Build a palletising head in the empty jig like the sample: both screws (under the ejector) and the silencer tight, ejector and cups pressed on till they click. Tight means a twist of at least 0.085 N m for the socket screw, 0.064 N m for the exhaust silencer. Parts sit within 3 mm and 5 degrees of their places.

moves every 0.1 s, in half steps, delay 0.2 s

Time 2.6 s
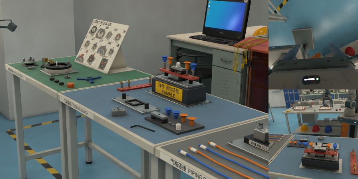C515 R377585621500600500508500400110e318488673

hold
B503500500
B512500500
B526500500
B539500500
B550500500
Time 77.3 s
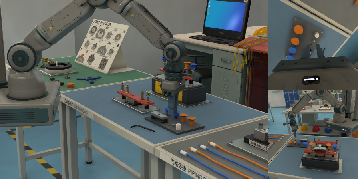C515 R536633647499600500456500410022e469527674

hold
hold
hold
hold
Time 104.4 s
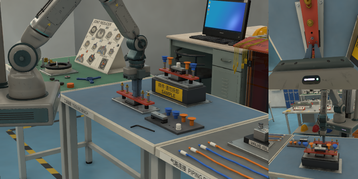C515 R502635719500600500584500555008e453510688

R499500498500534500500
R499500498500578500500
R500500500500610500500
R499500498498620501500
R498500499498622501500
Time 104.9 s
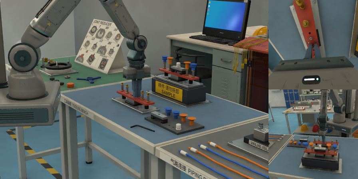C515 R502635719500600500597500524008e451509692

R498500499498622501500
R498500499498622501500
R498500499498622501500
R498500499498622501500
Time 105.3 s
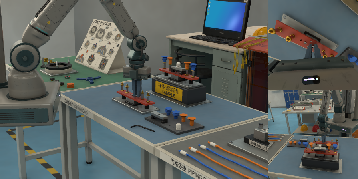C515 R502635719500600501583500444008e449509700

R498500499498622501500
R498498499500622500500
R498498499499622498500
R498498501498622499500
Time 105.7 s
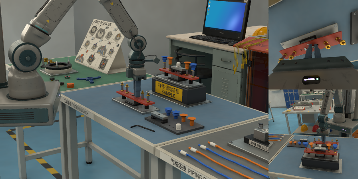C515 R502635719500600500513500401008e446509708

R498498501498622501500
R498498501500622500500e484512549
R498498501499622498500
R498498501499620498500
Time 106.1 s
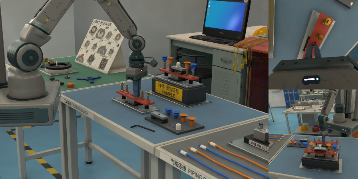C515 R502635719500600500443500418008e444510714

R499498502500620500500
R499498502500622500500
R499498502499622498500
R499498502499622498500
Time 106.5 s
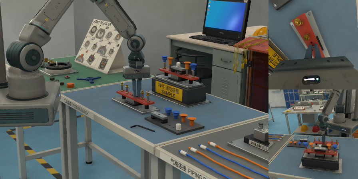C515 R501635719500600500400500498008e440514725

R501498502499620498500
R501498502499622498500
R501498502499620498500
R498498501501604498500
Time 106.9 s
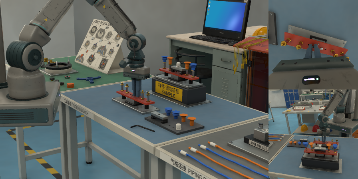C515 R501635719500600500432500573008e438518735

R500498500501578498500
R500498500500546500500
hold
R500498500500504500500
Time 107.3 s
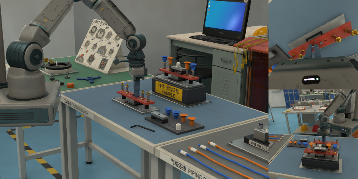C515 R501635719500600500491500600008e436522740

hold
hold
R500498500500498500510
hold
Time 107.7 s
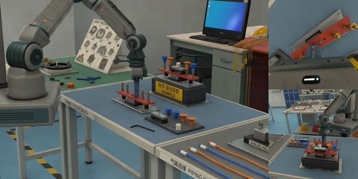C515 R501635719500600500495500600008e436522740

R500498500500500500500
hold
R499500498500486500500
R499500498500444500500
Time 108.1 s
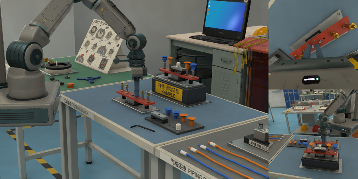C515 R501635719500600500495500600018e436522740

R499500498501404502500
R499500498501382502500e514476462
R500500500501378502500
R498502501500378500500
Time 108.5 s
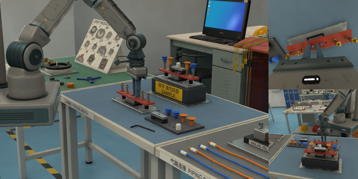C515 R501635719500600500453500588018e437519737

R500500500500378500500
R499500498501378502500
R502500499499378502500
R500500500501378502500
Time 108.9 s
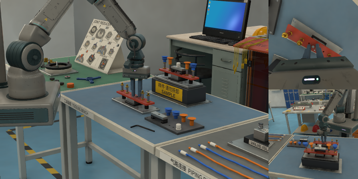C515 R501635719500600500401500513018e440514726

R500500500501378502500
R499500498501378502500
R500502500500378500500
R500500500501378502500
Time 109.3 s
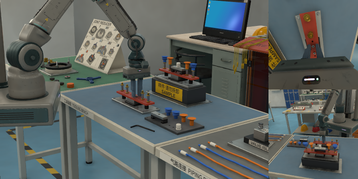C515 R501635719500600500425500434018e443511717

R500500500501380502500
R502500499501380502500
R500500500501378502500
R498500501501378502500
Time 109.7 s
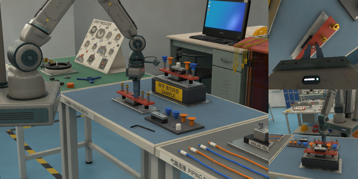C515 R502635719500600500498500400018e446509709

R498500501502378501500e510498465
R499502498502378501500
R499500498500378500500
R500500500500378500500
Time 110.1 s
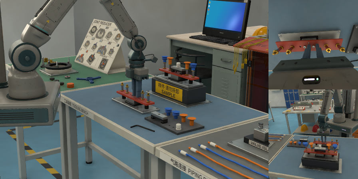C515 R501635719500600500566500425018e448509703

R498500501500378500500
R500502500502380501500
R500502500502388501500
R502500499501410502500
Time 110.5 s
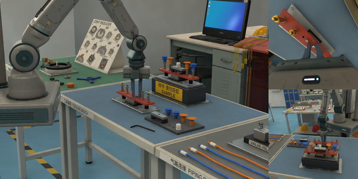C515 R501635719500600500600500510018e451509693

R500498500500436500500
R500500500500468500500
hold
R500500500
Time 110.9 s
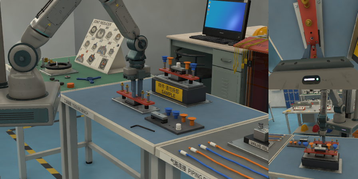C515 R502635718500600500584500555018e453510688

hold
R500498500500500500482
R500500500
hold
hold
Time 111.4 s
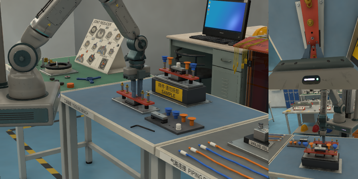C515 R502635719500600500584500555008e453510688

R498500501500502500500
R498500501500534500500
R498500501500578500500
R500500500499608498500
R499500498498618499500
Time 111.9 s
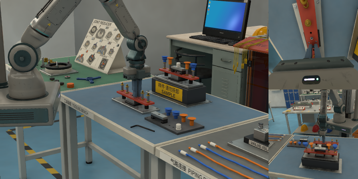C515 R502635719500600500594500534008e452510690

R498500499498620501500
R498500499500620500500
R498500499500618500500
R498500499498618501500
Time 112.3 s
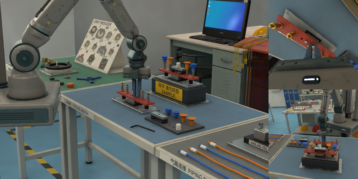C515 R502635719500600500589500454008e449509698

R498500499498618501500
R498500499498620501500
R498500501500618500500
R498500501500618500500
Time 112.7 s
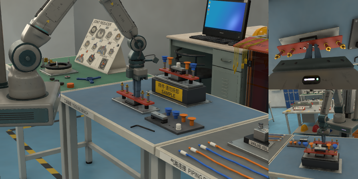C515 R502635719500600500527500404008e447509705

R498500501500618500500e484508549
R498500501498620501500
R498498501498620499500
R498498501499618498500
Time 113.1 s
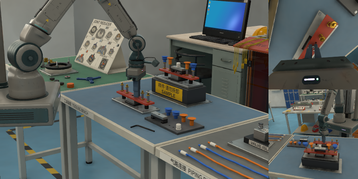C515 R502635719500600500448500414008e444511714

R498498501499618498500
R498498501500618500500
R498498501500620500500
R498498501499618498500
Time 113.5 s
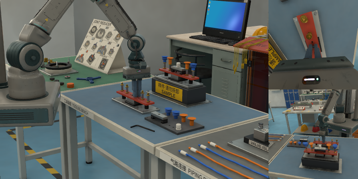C515 R501635719500600500402500479008e441513723

R498498501499608498500
R499498502499596498500
R499498502500578500500
R501498502500564500500
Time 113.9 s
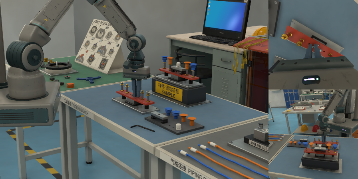C515 R501635719500600500414500552008e439516731

R501498502500550500500
R500498500502542499500
R498498501502528499500
hold
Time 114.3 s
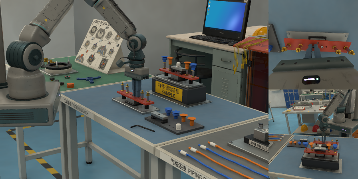C515 R501635719500600500440500580008e438519735

hold
R498498501500500500514
hold
R500498500
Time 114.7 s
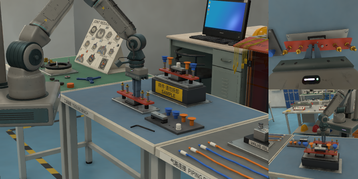C515 R501635719500600500444500583022e437519735

R502488499
R502472499
R501442498500486500500
R503412491500468500520
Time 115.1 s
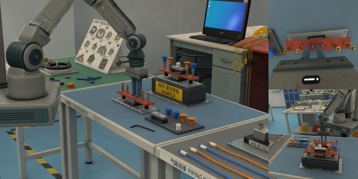C515 R501633719500600500444500583022e436517735

R511396474501446502500
R520400450501430502500
R533430423499420502500
R541464402501418502500
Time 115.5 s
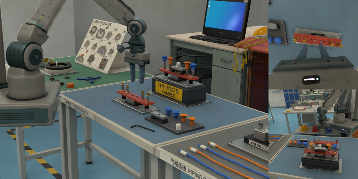C515 R503614714500600501420500561042e431508725

R544500390501418502500
R546524390500418500500
R543542393500418500500e570524449
R542552397500418500500e572532447
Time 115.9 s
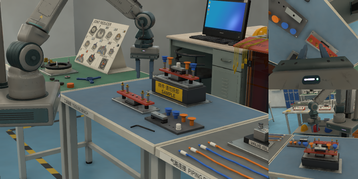C515 R512612694500600500400499508042e440506711

R541558400500422500500
R537562403500424500500
R530558420500444500500
R522554443500472500500
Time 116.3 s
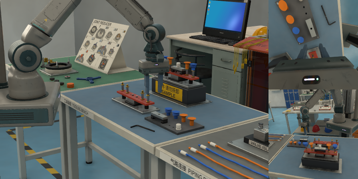C515 R520623674499600500410500456042e454513700

R513544469
R507536488
R501522498
hold
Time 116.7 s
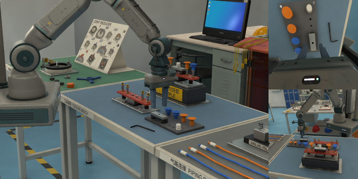C515 R523631666499600500417500445042e460518694

hold
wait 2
R500510500
R501522502498498499500
R501532502
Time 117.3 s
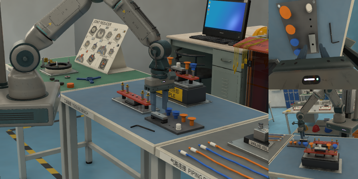C515 R523633666500600500416500445042e462520694

R499532504
R500528500
R500520500
hold
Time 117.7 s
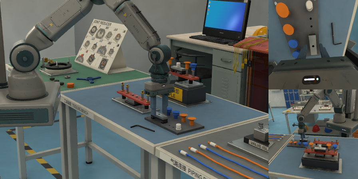C515 R523639666500600499417500444042e464523694

R500502500500500500460
R500500500500500500460
R500500500500500500477
hold
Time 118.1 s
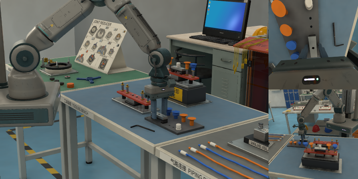C515 R524641666500600499417500444024e465523694

R500498500
R500486500
R499472502
R487456512
R473448527
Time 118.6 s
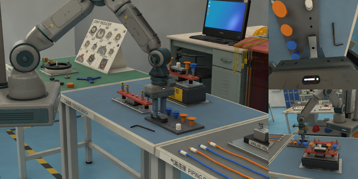C515 R524639666500600499417500444024e464522694

R453438550
R439432573
R436430591500502500500
R440432598
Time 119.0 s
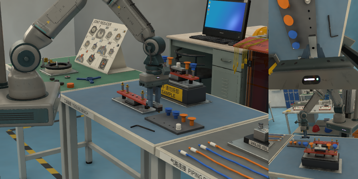C515 R515627675500600499417500444024e452512699

R446440604501502502500
R453446613
R461460619
R470478622
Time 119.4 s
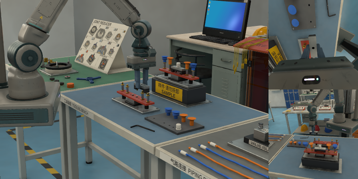C515 R504615696500600499416500446024e436502706

R482518612500502500500
R492554597
R498576561e530536551
R501572529e534534538
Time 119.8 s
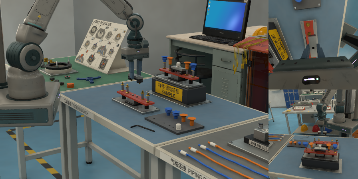C515 R500617718500600499416499446024e432503714

R502556506
R501538498
R499520498
hold
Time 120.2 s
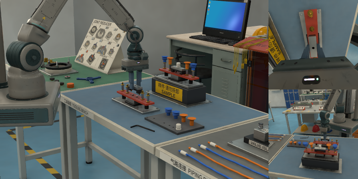C515 R500629722500600499416499446024e437509720

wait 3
R500500500
R499504502502500499500
R497506505
R499510502
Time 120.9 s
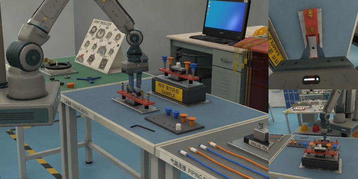C515 R500630722500600499416500446024e438509720

R501510502
R500512500
R500512500
R500500500
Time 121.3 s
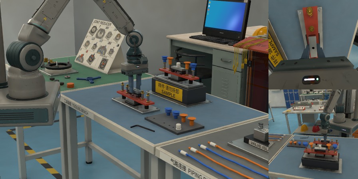C515 R499631722500600500416500446024e439510720

hold
hold
hold
hold
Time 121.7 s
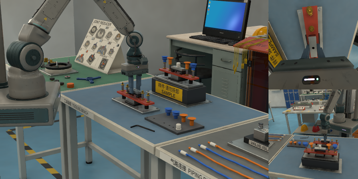C515 R499631722500600500416500446024e439510720

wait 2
R500500500
R498504501
R498506501
R498508499
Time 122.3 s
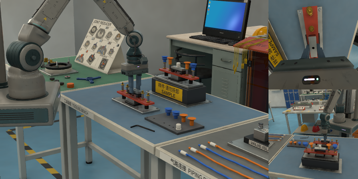C515 R499631722500600500416500446024e439510720

R499508498
R500510500
hold
R500500500
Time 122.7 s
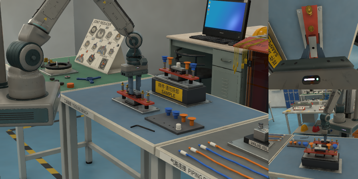C515 R499633722500600500416500446024e439510720

hold
hold
hold
hold
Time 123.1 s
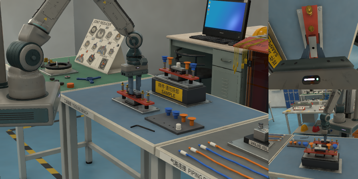C515 R499633722500600500416500446024e439510720

hold
R500506500
R500510500
R500514500
R500518500
R500520500
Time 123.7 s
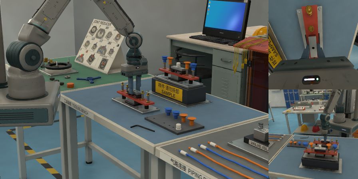C515 R499633722500600500416500446024e439510720

R500518500
R499512498
R499506498
R499500498
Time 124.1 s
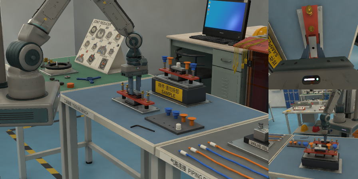C515 R499633722500600500416500446024e440510720

R499496498
hold
R500494500
hold
hold
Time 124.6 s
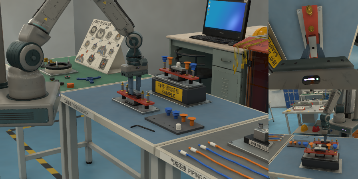C515 R499633722500600500416500446024e439510720

hold
R500500500
hold
hold
hold
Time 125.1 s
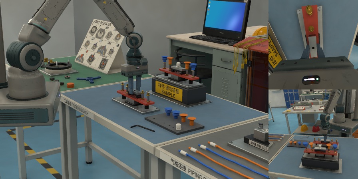C515 R499633722500600500416500446024e439510720

R500498500500500500512
hold
R499496498
R499486498
